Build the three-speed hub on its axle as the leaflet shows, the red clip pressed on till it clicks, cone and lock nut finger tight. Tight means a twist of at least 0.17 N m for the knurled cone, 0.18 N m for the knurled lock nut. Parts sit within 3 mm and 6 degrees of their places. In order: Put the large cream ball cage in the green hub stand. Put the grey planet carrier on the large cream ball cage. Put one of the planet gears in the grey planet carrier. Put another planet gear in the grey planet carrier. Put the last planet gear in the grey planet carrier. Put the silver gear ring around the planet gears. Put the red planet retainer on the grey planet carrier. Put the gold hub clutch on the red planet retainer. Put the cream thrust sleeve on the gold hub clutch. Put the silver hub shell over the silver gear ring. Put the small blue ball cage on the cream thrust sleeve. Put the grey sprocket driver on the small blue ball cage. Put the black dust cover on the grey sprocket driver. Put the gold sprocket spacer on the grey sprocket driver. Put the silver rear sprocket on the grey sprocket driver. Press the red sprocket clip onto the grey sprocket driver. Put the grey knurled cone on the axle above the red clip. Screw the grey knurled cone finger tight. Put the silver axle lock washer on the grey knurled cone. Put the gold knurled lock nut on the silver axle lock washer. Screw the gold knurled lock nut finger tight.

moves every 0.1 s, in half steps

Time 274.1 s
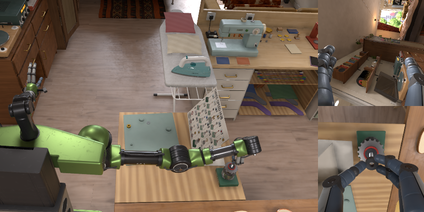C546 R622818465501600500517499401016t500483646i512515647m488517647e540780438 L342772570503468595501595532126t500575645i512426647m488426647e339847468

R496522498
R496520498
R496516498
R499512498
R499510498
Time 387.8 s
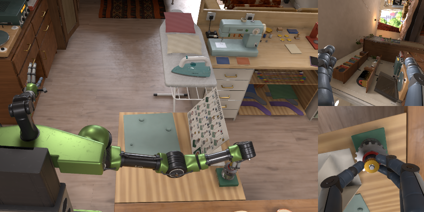C546 R622828465500600499500499400021t500480646i512517647m488519647e537791438 L342772570503468595501595532126t500575645i512426647m488426647e339847468

R497494500503428500500t500501500i500499500m500494500
R496494498502478499500t500503499i500498499m500498499
R496496498502526499500t500507498i500496498m500495498
R497498500500562500500t500510496i500493497m500493496
R497496500500590500500t500509497i500494498m500493497
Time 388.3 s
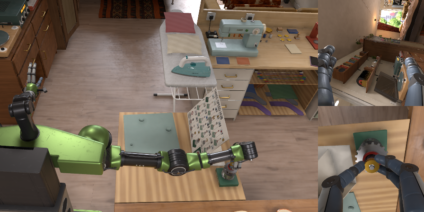C546 R622828465500600500502500400017t500482645i512515646m488517647e539787438 L342772571503468595501595532126t500575645i512426647m488426647e339847468

R497496500500612500500
R499496498502626499500t500507498
R497496500502632499500
R497496500502634499500t500508497
R497496500502630499500t500509497i500494498m500492497
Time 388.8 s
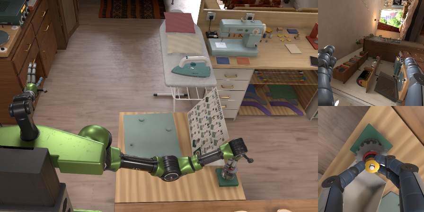C546 R622828465499600500429499430017t500482645i512515646m488517647e532803440 L342772570503468595501595532126t500575645i512426647m488426647e339847468

R497496500502598499500t500510496i500493498m500491497
hold
R498494501500526497500i500492497
hold
Rm500490497
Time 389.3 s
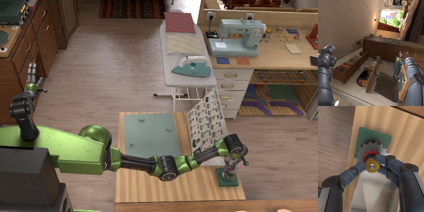C546 R622828465500600500409500458017t500483645i512515646m488517647e529808442 L342772570503468595501595532126t500575645i512426647m488426647e339847468

hold
Rt500507498i500494498m500493498
R498496501500496500500t500502499i500498499m500497499
R498496501500486500500t500499500i500501500m500501500
R496496501500454500500t500498500i500502500m500502500
R496496501500418500500t500497500i500503500m500503500
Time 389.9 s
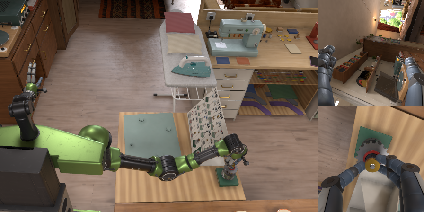C546 R622827465500600500412500453020t500481645i512517647m488519647e529807442 L342772570503468595501595532126t500575645i512426647m488426647e339847468

R496498501500388500500t500496500i500503500m500504500
R497498500500374500500t500496500i500506500
R499498498500368500500
R499496498503370500500t500504501i500495500m500494500
R499494498503382500500t500504501i500495500
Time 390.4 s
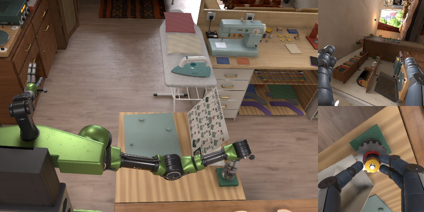C546 R622828465500600498470498405028t500478645i512522647m488522647e535797438 L342772570503468595501595532126t500575645i512426647m488426647e339847468

R497494500504396499500t500505500i500495500
R497494500503410500500t500506500i500495500m500499500
R497496500503452500500t500501499i500495500m500499499
R494496499503502500500i500495500
R493498498502544499500t500504498i500499499m500496498
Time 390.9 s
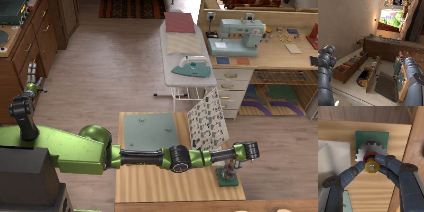C546 R622827466500600500519500402020t500481646i512515647m488519647e540781438 L342772571503468595501595532126t500575645i512426647m488426647e339847468

R496496498500576500500t500509497i500496498m500493498
R496496498500602500500t500513496i500494497m500491497
R496496498500620500500t500513496i500492497m500490497
R496496498502632499500
R496496498502636499500
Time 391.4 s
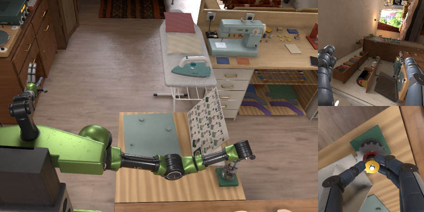C546 R622828465499600499458499409017t500483645i512515646m488518647e534799438 L342772571503468595501595532126t500575645i512426647m488426647e339847468

R497496500502638499500m500490497
R497496500502614499500t500506498i500496499m500495499
Rt500501500i500501500m500501500
R497496502500514497500t500498500i500502500m500502500
R497496502500454497500t500497500i500503500m500503500
